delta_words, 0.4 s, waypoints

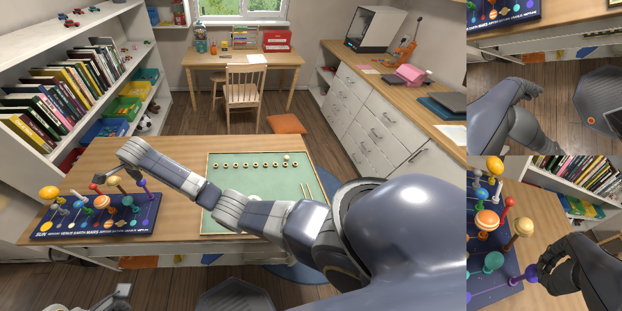R -355 546 376, 0 100 -1, -75 0 66, 0, tips 16 44 121, 23 54 124, 6 54 123, -10 40 65, -22 39 59. L -260 594 -36, 32 85 -43, 50 -53 -68, 96, tips 15 12 123, 21 -106 124, 4 -106 125, -13 -107 122, -28 -104 102. Base. Head -26 48. Camera 729, 0 74 67, 100 0 0

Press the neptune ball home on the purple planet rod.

R down 3 open 8t499491503i501504502m501504502r500500501l501500501 L right 0 tipaway 0 B500500500 E500500
